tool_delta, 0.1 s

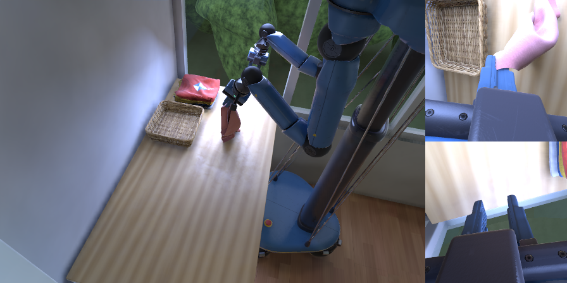R 224 859 1223, -19 98 -6, -95 -17 26, 31. L 83 789 913, -32 87 38, 81 45 -36, 5. Base. Camera 1036, 2 75 66, 100 -3 0

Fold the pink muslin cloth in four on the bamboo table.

R500500500 L484484479507497499496 B500500500
